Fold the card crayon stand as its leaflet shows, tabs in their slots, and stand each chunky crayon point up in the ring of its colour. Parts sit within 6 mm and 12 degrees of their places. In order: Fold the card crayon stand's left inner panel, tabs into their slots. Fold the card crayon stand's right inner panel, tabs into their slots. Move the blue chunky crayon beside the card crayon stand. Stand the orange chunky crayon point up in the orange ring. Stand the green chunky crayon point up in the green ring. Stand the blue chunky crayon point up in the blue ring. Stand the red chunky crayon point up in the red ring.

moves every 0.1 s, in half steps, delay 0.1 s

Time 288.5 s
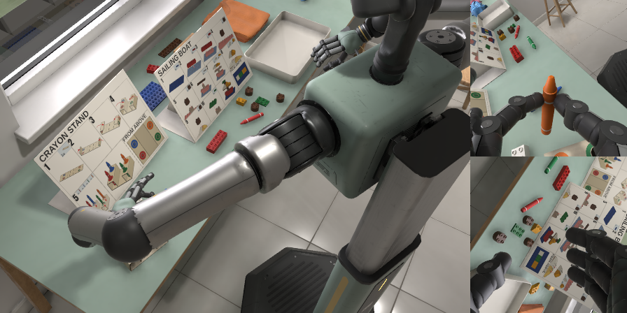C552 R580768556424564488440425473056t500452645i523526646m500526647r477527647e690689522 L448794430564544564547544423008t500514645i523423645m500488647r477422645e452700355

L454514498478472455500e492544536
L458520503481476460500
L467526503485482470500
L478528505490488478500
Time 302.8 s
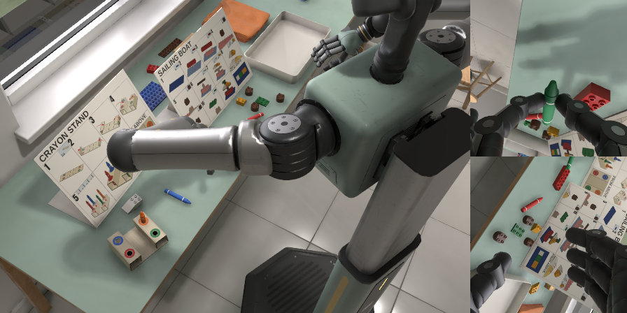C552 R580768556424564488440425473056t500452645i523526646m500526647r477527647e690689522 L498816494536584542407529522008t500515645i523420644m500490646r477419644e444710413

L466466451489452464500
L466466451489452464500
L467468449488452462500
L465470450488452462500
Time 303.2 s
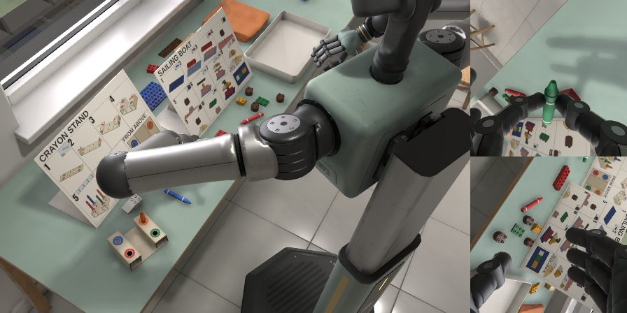C552 R580768556424564488440425473056t500452645i523526646m500526647r477527647e690689522 L490808484541577548417553485008t500515645i523422645m500490646r477421645e442706393

L464474448486452462500
L465474450488454462500
L466476447487454460500
L464476446486454462500
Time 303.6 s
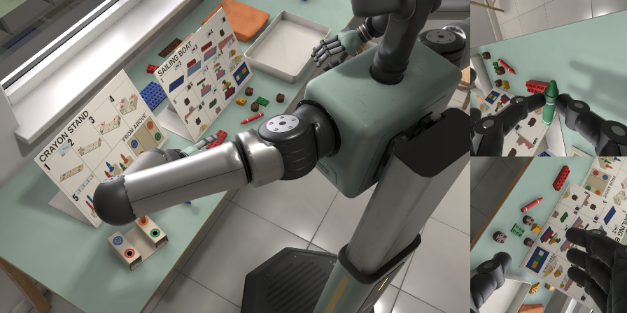C552 R580768556424564488440425473056t500452645i523526646m500526647r477527647e690689522 L483802473543570556447570453008t500515645i523422645m500490646r477421645e444703376

L463478444486456462500
L465480443487456460500
L463480444486456458500
L462482442486456458500
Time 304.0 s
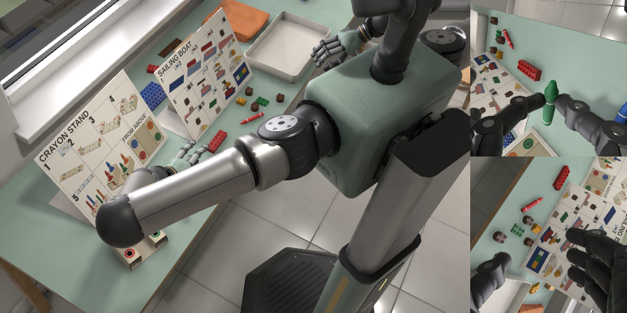C552 R580768556424564488440425473056t500452645i523526646m500526647r477527647e690689522 L475797461543564564488574433008t500515645i523422645m500490646r477421645e449698361

L461484440486458458500
L460486439486458458500
L459486439485458456500
L458488438487460454500
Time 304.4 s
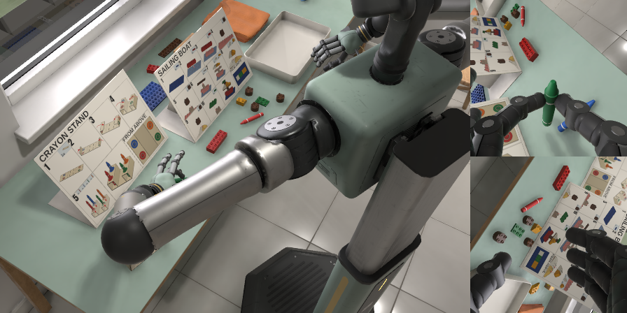C552 R580768556424564488440425473056t500452645i523526646m500526647r477527647e690689522 L466794449540559570533562429008t500515645i523422645m500490646r477421645e454692351

L457492436487460454500
L456494434487460455500
L456498434488462453500
L456504434488464453500
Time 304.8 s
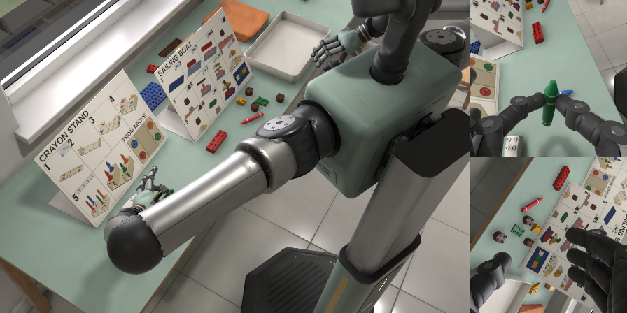C552 R580768556424564488440425473056t500452645i523526646m500526647r477527647e690689522 L456792435537553576571537440008t500515645i523422645m500490646r477421645e458688345

Re496500502 L457510436489466455500e506508493
L459516441492470460500
L468524455495478469500
L481534467495484478500
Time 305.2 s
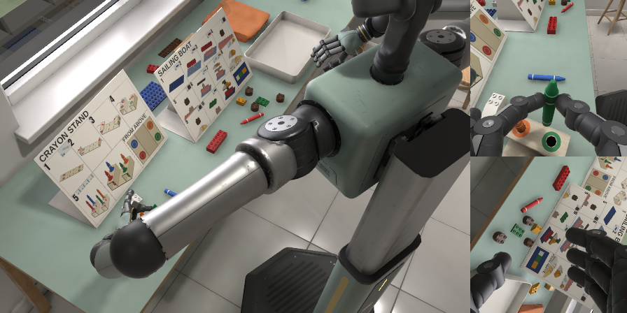C552 R580768556424564488440425473056t500452645i523526646m500526647r477527647e690689522 L446795422534547581590507458008t500515645i523422645m500490646r477421645e459689343

L491526484497492488500
L498510494500496496500
L502500499
hold
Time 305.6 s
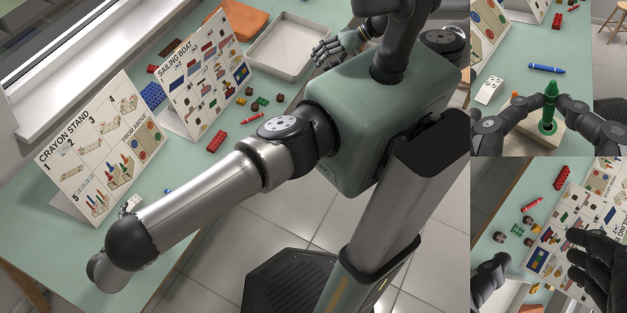C552 R579768556424564488440425473056t500452645i523526646m500526647r477527647e690689522 L444799419534546582593499463008t500515645i523422645m500490646r477421645e456693348

hold
L504502498
L506506499
L506508499
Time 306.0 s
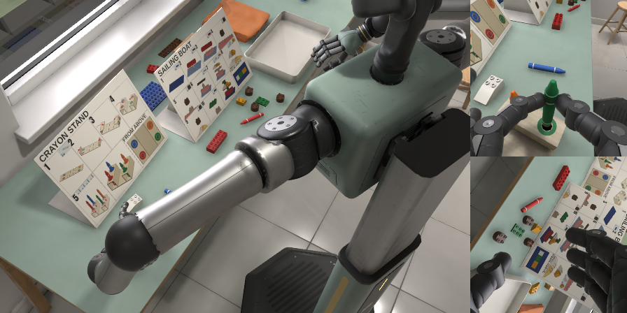C552 R580768556424564488440425473056t500452645i523526646m500526647r477527647e690689522 L445800419533546582593499463008t500515645i523422645m500490646r477421645e456693348

L503508501
L502510499
L502510499
L502510499
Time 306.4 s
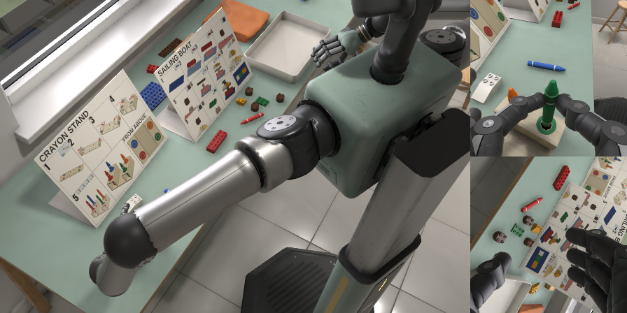C552 R579768556424564488440425473056t500452645i523526646m500526647r477527647e690689522 L445802419533546582593499463008t500515645i523422645m500490646r477421645e455695350

L502508499
L501506497e501506502
L502506499e503508501
L504508498
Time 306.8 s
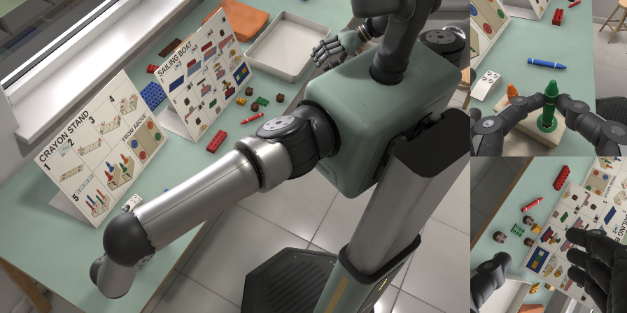C552 R579768556424564488440425473056t500452645i523526646m500526647r477527647e690689522 L445804419533546582593499463008t500515645i523422645m500490646r477421645e454697352

L502508499
L500510500
hold
L502502499
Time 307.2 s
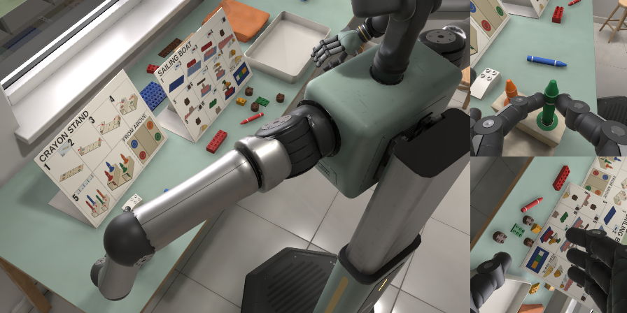C552 R579768556424564488440425473056t500452645i523526646m500526647r477527647e690689522 L445806419534546582593499463008t500515645i523422645m500490646r477421645e453699353

hold
hold
L502518499
L502536499
L503542501
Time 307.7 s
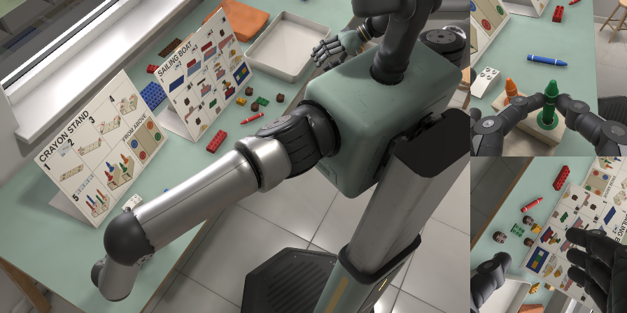C552 R580768556424564488440425473056t500452645i523526646m500526647r477527647e690689522 L445808419533546582593499463008t500515645i523422645m500490646r477421645e453701354

L502534499
L502520499
hold
hold
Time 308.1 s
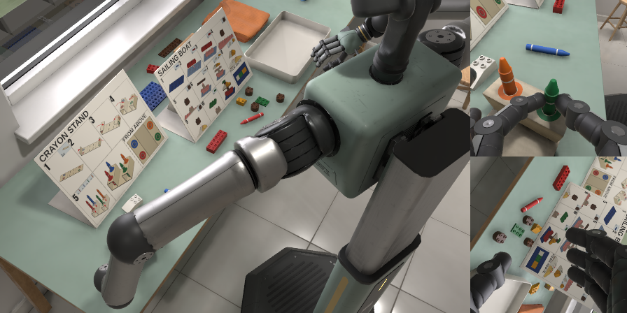C552 R579768556424564488440425473056t500452645i523526646m500526647r477527647e690689522 L445815420534545583593499463008t500515645i523422645m500490646r477421645e453709359

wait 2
Lt500496498m500505498r500501500
Lt500499500m500501500r500501500
Lt500501500m500499500r500499500
Lr500499500
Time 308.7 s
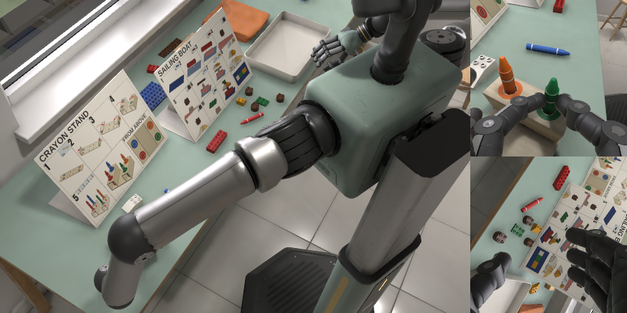C552 R580768556424564488440425473056t500452645i523526646m500526647r477527647e690689522 L445815419533546583593499463009t500516645i523422645m500489647r477421645e453709359

Lt500501500m500499500
Lt500502500m500499500
Lt500505500m500496500
Lt500506500i500489494m500492500r500489494
Li500486492r500485491
Lt500502500i500486492r500482488
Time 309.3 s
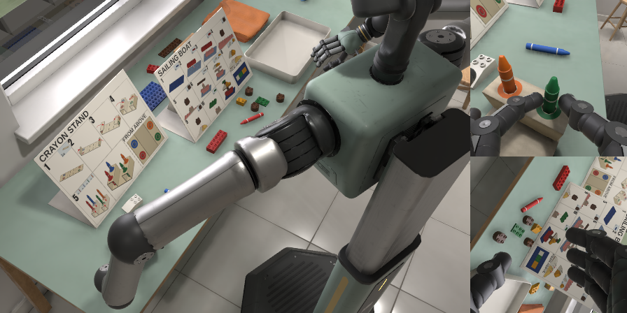C552 R580768556424564488440425473056t500452645i523526646m500526647r477527647e690689522 L445816420533546582593499463017t500520645i523420644m500486646r477419644e453709359

Li500488492m500497500r500487491
Li500490493r500491494
Li500492494r500494496
Li500494495
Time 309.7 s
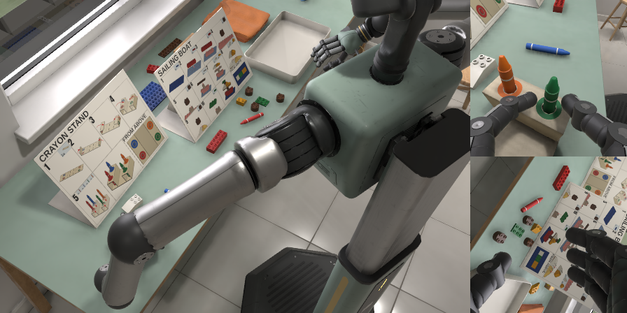C552 R580768556424564488440425473056t500452645i523526646m500526647r477527647e690689522 L445816420533546582593499463024t500522645i523404634m500480646r477400632e453709359

L499496494i500496497
L494488481r500499499
L490476472
L488460466
